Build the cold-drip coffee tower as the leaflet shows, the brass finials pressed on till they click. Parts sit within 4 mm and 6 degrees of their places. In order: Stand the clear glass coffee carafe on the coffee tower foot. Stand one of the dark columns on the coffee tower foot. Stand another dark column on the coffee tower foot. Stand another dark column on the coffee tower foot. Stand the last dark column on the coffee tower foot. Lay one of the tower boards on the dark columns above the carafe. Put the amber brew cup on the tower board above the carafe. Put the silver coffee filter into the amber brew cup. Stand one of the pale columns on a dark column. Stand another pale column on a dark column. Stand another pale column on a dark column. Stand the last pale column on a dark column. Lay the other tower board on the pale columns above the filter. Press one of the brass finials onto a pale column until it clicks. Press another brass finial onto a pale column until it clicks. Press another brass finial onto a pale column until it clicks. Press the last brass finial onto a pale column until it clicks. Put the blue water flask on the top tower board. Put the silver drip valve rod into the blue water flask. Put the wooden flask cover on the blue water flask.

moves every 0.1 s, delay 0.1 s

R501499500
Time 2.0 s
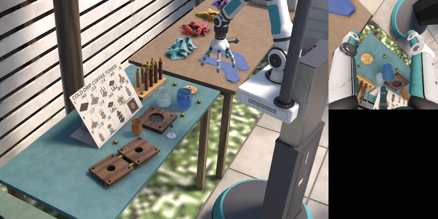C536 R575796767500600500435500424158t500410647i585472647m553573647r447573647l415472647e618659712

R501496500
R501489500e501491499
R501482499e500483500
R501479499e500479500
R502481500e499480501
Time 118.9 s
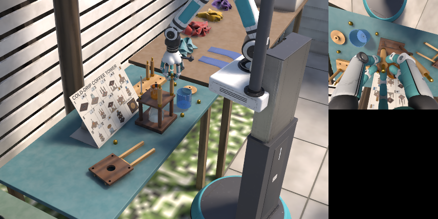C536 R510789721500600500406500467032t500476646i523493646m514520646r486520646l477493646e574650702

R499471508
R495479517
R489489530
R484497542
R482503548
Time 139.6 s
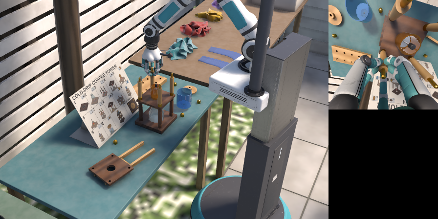C536 R484794736500600500406500467016t500484646i515495646m509513647r491513646l484495646e555662711

Ri501500500m500501500r500501500l499500500
Rm500501500r500501500
Rt500500499i500500499m500500499l500500499
Ri501500499m500500499r500500499l500500499
Rt500495499i505499499m503504499r497503499l496498499
Rt500493501i506498500m504506500r496505500l494498500
Rt500495501m504505500
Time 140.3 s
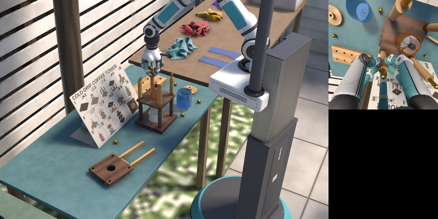C536 R485794735500600500406500467022t500481645i518494646m511515646r489515646l482494646e555662711

Rt500499501i502499501m502502500r498502501l498499501
hold
Rm500499500
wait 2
R502490501
R502481501
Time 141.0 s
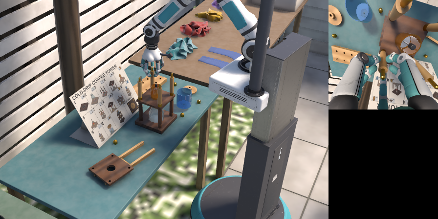C536 R485794735500600500406500467031t500477647i523493647m514519646r486519647l478492647e555662711

R501475500
R501473500
R501478500
R502487500
R502494500
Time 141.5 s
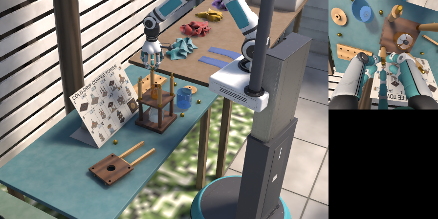C536 R485782736500600500406500467031t500477647i522493647m514519646r486519647l478492647e561657709

hold
hold
R501499500t500498500i502500500m501502500r499501500l498500500
Rt500494500i505499500m503504500r497504500l495499500
Rt500491500i508497500m505507500r496507500l492498500
Rt500490500i510497500m506509500r494508500l490497500
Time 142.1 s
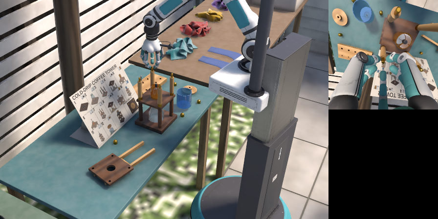C536 R484781736500600500406500467035t500474647i524492647m515520646r485520647l476492647e562657709

Rt500490500i511496500m506509500r494509500l489496500
Rt500489500i511496500m506509500r493509500l489496500
Rt500489500i511496500m507509500r493510500l489496500
Rt500489500i511497500m507510500r493510500l489496500
Rt500489500i511497500m507510500r493510500l489496500
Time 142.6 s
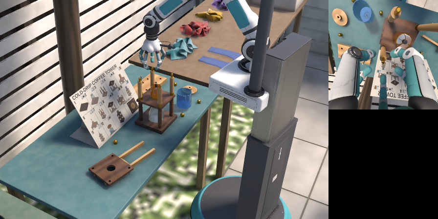C536 R484781736500600500406500467067t500457647i540487647m524533646r476533647l461487647e562657709

R502498500t500501500i501500500m500501500r500501500l499500500
R502494500t500501500i501500500m500501500r500501500l499500500
R502489500t500497500i503499500m502502500r498502500l497499500
R502485500t500492500i507497500m505506500r495506500l493498500
R502484500t500490500i510497500m506508500r494508500l490497500
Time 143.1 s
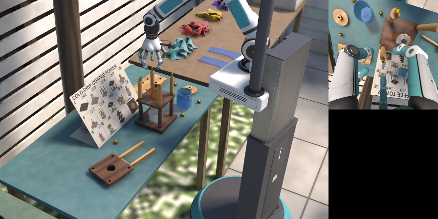C536 R485779736500600500406500467083t500451647i547485647m529540646r471540647l453485647e563656708

R501487501t500489500i511496500m507509500r493509500l489497500
R501492501t500489500i511496500m507509500r493509500l489496500
R501496500t500489500i511496500m507509500r493509500l489496500
Rt500489500i511497500m507509500r493509500l489496500
Rt500489500i511497500m507510500r493509500l489497500
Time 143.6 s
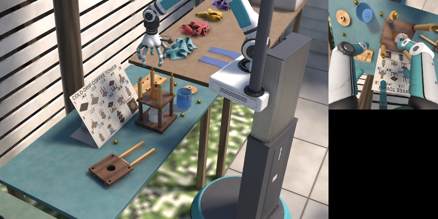C536 R485774736500600500406500467116t500434647i563479647m539553647r461553647l437479647e565655707

Rt500489500i510497500m507510500r494509500l489497500
Rt500490500i510496500m506509500r494509500l489497500
Rt500489499i510496499m506509499r494509499l490497499 B498503500
Rt500490499i510497499m506509499r493509499l490497499 B495509500
Rt500490498i510497497m506509497r494509497l490497497 B492515500
